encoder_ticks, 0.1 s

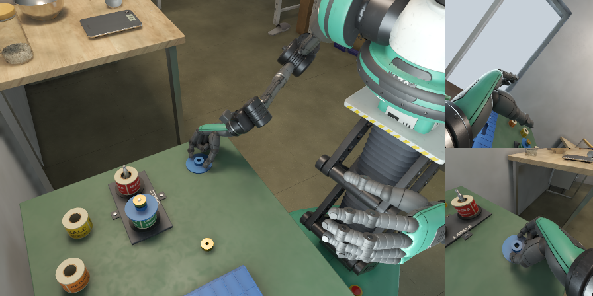R joints -10 35 -13 124 -16 -82 121, 434 -318 19, 55 11 -83, 17 -99 -2, 25, tips 15 19 125, 15 75 125, 6 43 74, -10 40 66, -21 39 59. L joints 7 22 5 132 58 -34 53, 497 140 377, 41 -91 -2, -86 -38 -34, 96, tips 15 12 123, 21 -106 124, 4 -106 125, -13 -107 122, -28 -104 102. Torso joints 279. Camera 796 263 749, -43 -56 -71, -79 61 0
1939,2444,1899,3458,1865,1116,3425,25,15,19,125,15,75,125,6,43,74,-10,40,66,-21,39,59,2133,2303,2103,3547,2708,1660,2648,96,15,12,123,21,-106,124,4,-106,125,-13,-107,122,-28,-104,102,279

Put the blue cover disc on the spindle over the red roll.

1939,2444,1899,3457,1866,1116,3424,24,15,21,125,15,73,125,6,43,74,-10,40,65,-21,39,59,2134,2303,2103,3547,2708,1659,2648,96,15,12,123,21,-106,124,4,-106,125,-13,-107,122,-28,-104,102,279
